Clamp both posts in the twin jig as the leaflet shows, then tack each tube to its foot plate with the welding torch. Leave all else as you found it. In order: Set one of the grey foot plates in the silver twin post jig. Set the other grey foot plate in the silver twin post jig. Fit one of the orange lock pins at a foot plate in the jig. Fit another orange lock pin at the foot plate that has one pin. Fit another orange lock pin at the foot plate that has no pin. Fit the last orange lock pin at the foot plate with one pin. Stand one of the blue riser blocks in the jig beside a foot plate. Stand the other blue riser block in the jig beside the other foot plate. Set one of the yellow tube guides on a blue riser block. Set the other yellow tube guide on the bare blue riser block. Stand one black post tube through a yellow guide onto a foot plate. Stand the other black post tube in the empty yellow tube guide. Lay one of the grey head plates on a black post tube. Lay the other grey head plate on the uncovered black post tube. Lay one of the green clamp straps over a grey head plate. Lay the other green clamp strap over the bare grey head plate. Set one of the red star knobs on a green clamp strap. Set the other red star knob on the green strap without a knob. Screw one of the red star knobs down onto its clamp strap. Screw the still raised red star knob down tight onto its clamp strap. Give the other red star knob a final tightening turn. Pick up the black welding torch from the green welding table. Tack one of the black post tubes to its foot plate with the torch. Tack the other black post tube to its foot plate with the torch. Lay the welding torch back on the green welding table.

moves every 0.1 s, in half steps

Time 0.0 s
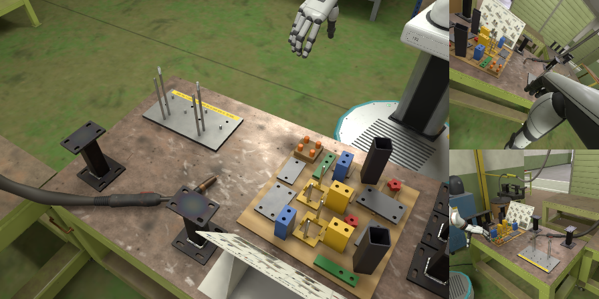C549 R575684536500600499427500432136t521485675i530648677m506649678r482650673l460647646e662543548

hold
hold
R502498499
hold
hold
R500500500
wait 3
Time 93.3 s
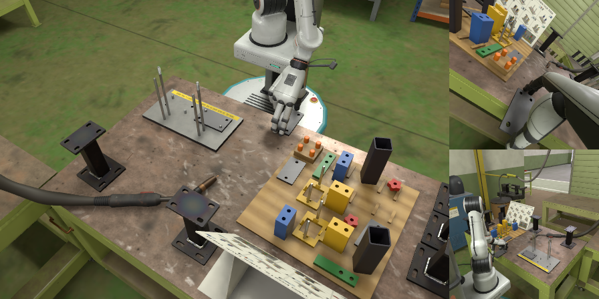C549 R548739496499600499444498417134t521491677i534647678m509647677r485561579l469560572e545589579

Rm500501501
R498500501r500499502
Rr500499502l501499501
hold
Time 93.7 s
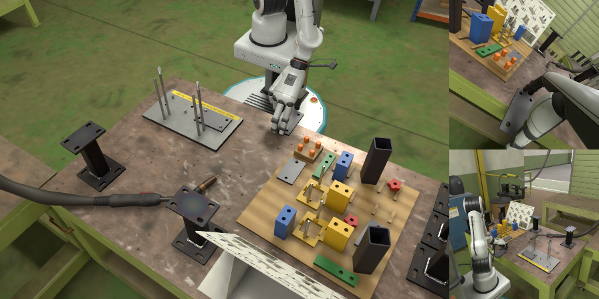C549 R548739495499600499444498417136t520489677i534647678m509647678r486560582l468559574e545589579

Rl501500501
hold
hold
Rm499501500
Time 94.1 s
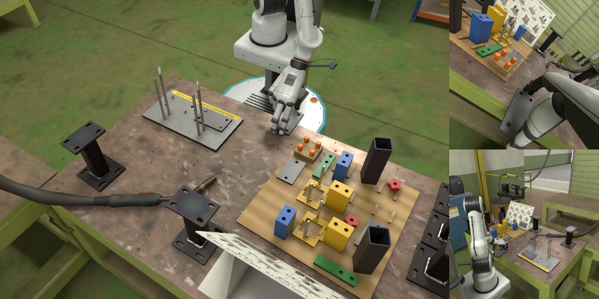C549 R548739495499600499444498417136t520489677i534647678m509647678r486559583l469558575e545589579

hold
hold
hold
hold
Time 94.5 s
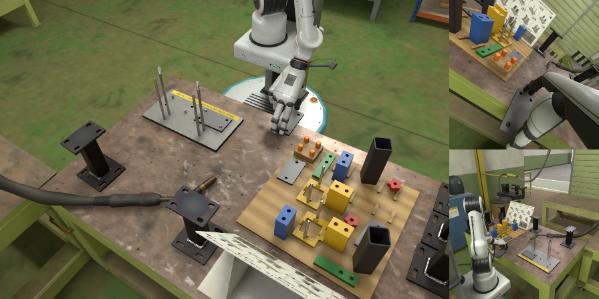C549 R548739495499600499444498417136t520489677i534647678m509648678r486559583l469558575e545589579

hold
hold
hold
Rm501500500
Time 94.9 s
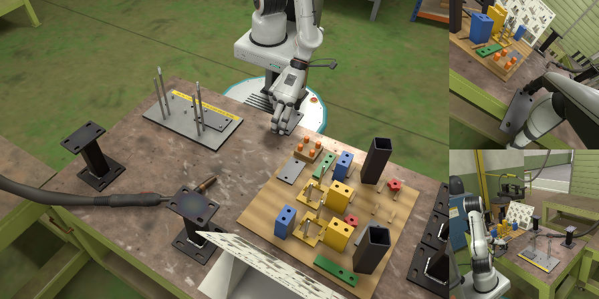C549 R548739495499600499444498417136t520489677i534647678m509648678r486559583l469558575e545589579

Rt501499500r500499503l501499503
R498490501i499498500m500497500r500498507l501498506
R500476500m500497500r500499506
R500466500502506499500i500499500
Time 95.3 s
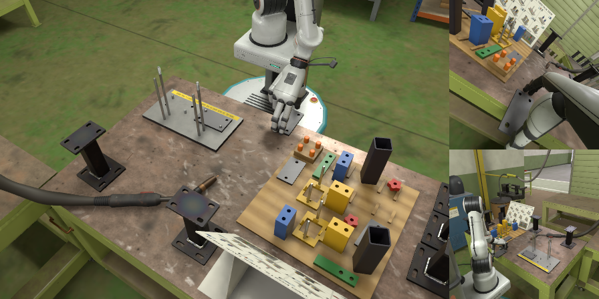C549 R548737495499600499444498417135t521488676i533645678m509645678r486558589l469556580e545588582

R501470502502516499500r500500503l500500502
R504474503502526499500r500500503l500500502
R503478505502532499500r500500503l500500502
R503478505502534499500r500500502l501500502
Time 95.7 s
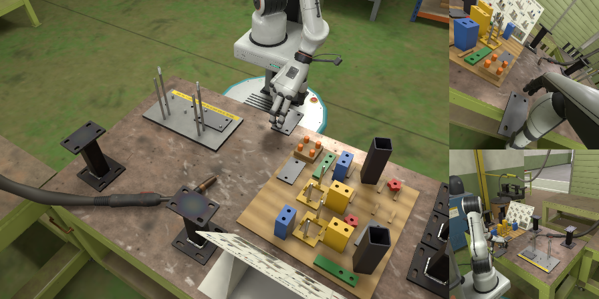C549 R549731496500600499430499429135t521488676i534645678m509645678r486558592l469556583e545588584

R504480505503536501500l501499501
R504480505503536501500l501499501
R504480505502536499500
R503482505502536499500
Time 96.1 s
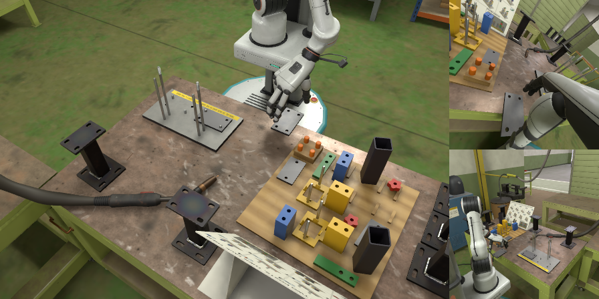C549 R550726497500600500413500450135t521488676i534645678m509645678r486557594l470555584e547588583

R504486505500538500500
R504490505500538500500
R503490505500536500500
R501492506498536501500
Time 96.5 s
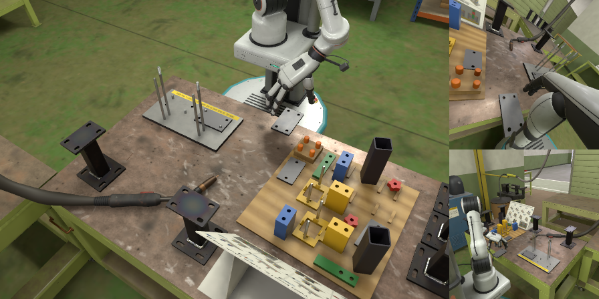C549 R551724498500600500403500477135t521488676i534645678m509645678r486557594l470555584e549590579

R501492506498536501500
R501492506498536501500
R501494506500536500500
R503496505500536500500
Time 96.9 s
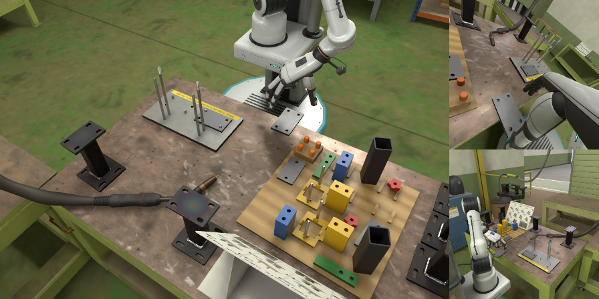C549 R551722499499600498400499504135t521488676i534645678m509645678r486557594l470555584e551591575

R502496504498536501500
R502498504497536499500
R502500504497536499500
R500506504498534501500
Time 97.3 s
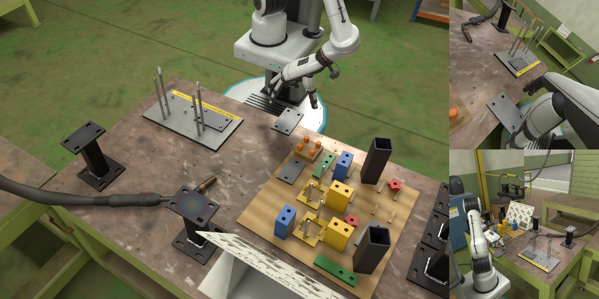C549 R552722500499600496405500531135t521488676i534645678m509645678r486557594l470555584e553594570

R500512504498534501500
R500520504499532498500
R498524505499526498500
R498526505500516500500
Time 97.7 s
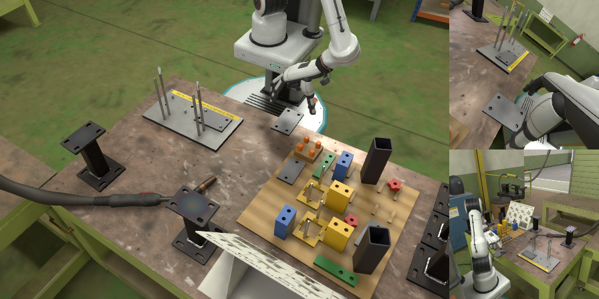C549 R552726501497600496415500553135t521488676i534645678m509645678r486557594l470555584e554597563

R500528504500508500500
R498520501
R498508501
hold
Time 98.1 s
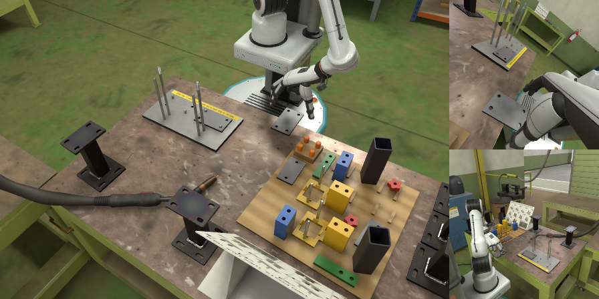C549 R552730501497600496417500556135t521488676i534645678m509645678r486557594l470555584e555599560

hold
hold
hold
hold
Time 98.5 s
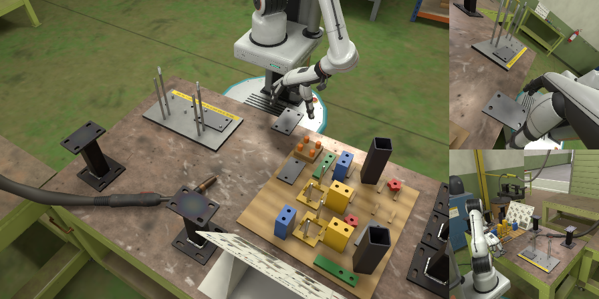C549 R552730501497600496417500556135t521488676i534645678m509645678r486557594l470555584e555599561

R501514502t500503500i500497500m500497500
R500530504497500499500t500509500i500491500m500491500
R500534504t500512500i500488500m500488500
R500528504t500511500i500489500m500488500
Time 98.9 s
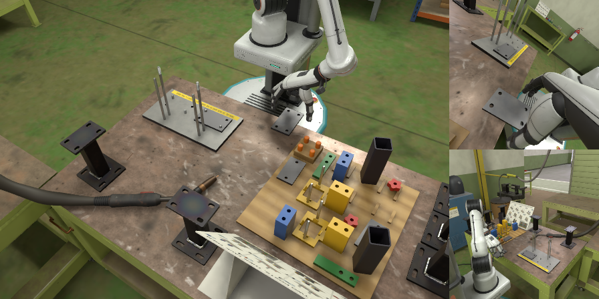C549 R552736501497600495417501556117t522497677i534635678m509636678r486557594l470555584e556600558

R499526503t500512500i500488500m500488500
R499522503t500512500i500488500m500488500
R499512503t500505500i500498500m500498500
Rt501518499i499492500m500492499r500500497l500501497
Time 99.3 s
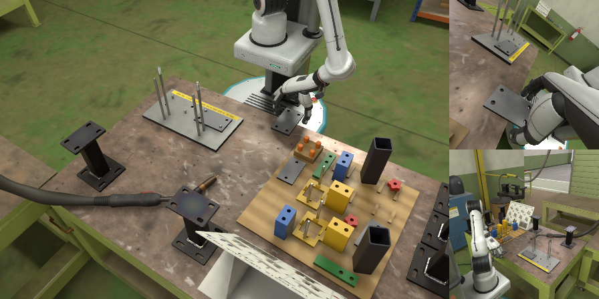C549 R552741502497600495417501556091t522510677i534623678m509623678r486557594l470555584e557602556

Rt500502500i500498500m500497500r500499500l500500501
R500498500t500510500i500493500m500493500r500500499l500500499
Rt499497500i501499500m500499501r500500502l500500502
Ri500494500m500494500
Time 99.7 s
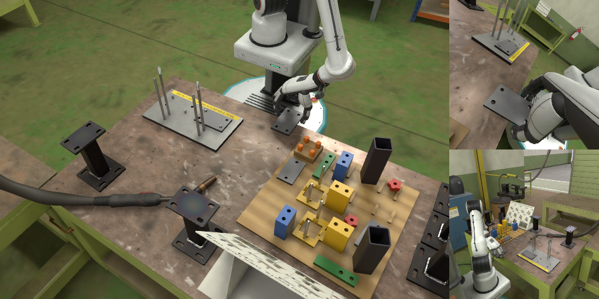C549 R552741502497600495417501556078t522518677i534618678m509618678r486557593l470555584e557602556

Ri500489500m500490500
Ri500488500m500488500
Rt501509500i500499500m500499500r500500499l501500499
Rt501526497i499495499m500496498r500500496l501500496
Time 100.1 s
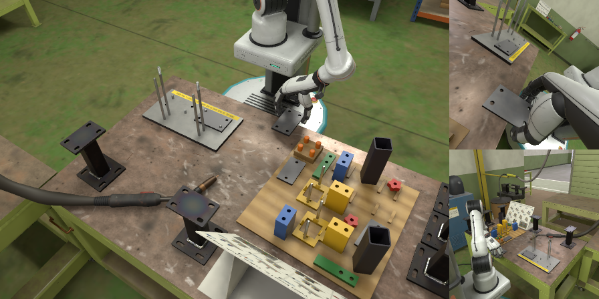C549 R552741502497600495417501556073t521515677i534609678m509609678r486557594l469556585e557602556

Rt503542493i498488498m500489496
Rt503542491i498481497m499482495r500500496l501501496
Rt504543490i498476495m499477494r500500496l501501496
Rr500500496
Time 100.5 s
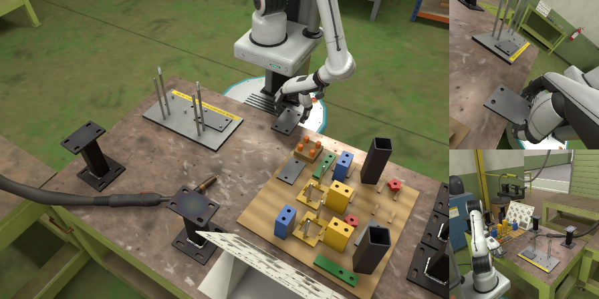C549 R552741501497600495417501556069t521521676i533612678m509612678r486557588l470557579e557602556

Ri498476496r500501496l500501497
Rt504544490i498477496r500501496l500501497
hold
R499486503r500501496l500501497
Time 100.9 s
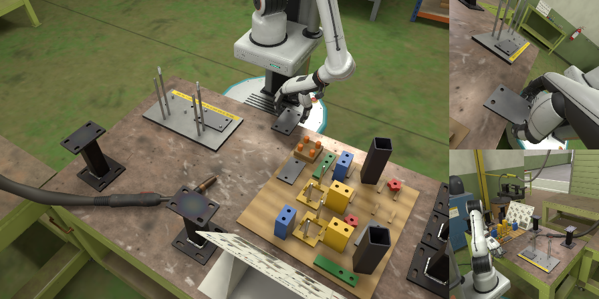C549 R552741502498600495417501556069t521521677i533611678m509611678r486558584l470558575e557602556

R499472503
R500466500
R499470498m500479495r499502498l500501498
R500476500
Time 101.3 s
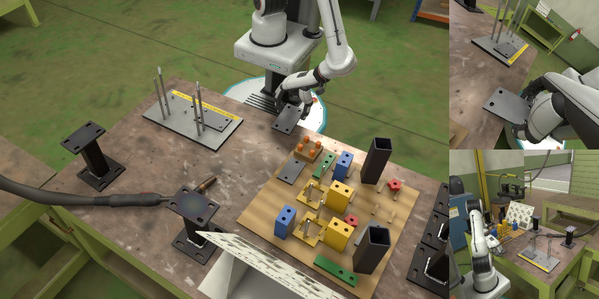C549 R552736502498600495417501556069t521520677i533611678m509611677r486559581l469559573e556600559

hold
hold
hold
R498494501
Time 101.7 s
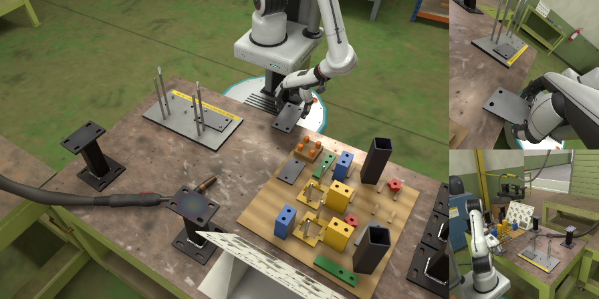C549 R552734502498600496417501556069t521520677i533611678m509611677r486560580l469560572e556600559

hold
R498494501
R498494501
hold
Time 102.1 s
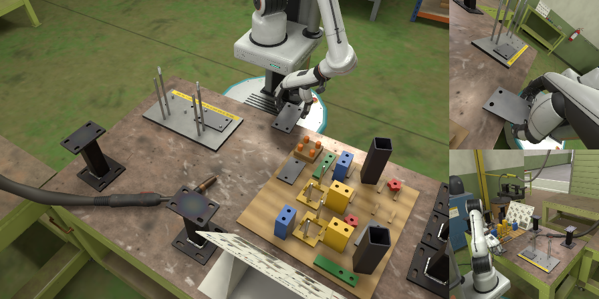C549 R552734502498600496417501556069t521520677i533611678m509611677r486560580l469560572e556600559

hold
hold
hold
hold
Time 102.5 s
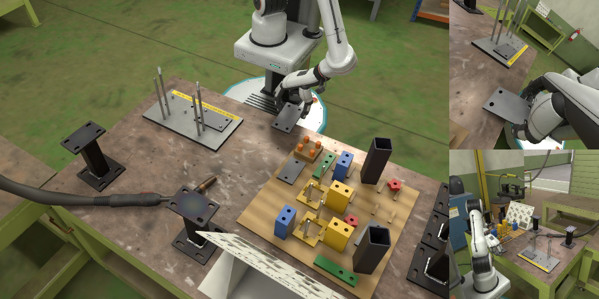C549 R552734501498600496417501556069t521520677i533611678m509611677r486560580l469560572e556600559

hold
hold
hold
hold
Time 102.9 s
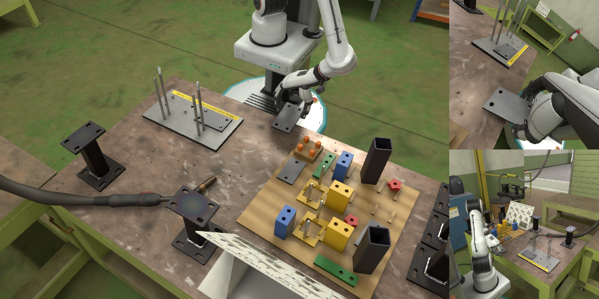C549 R552734501498600496417501556069t521520677i533611678m509611677r486560580l469560572e556600559

hold
hold
hold
hold
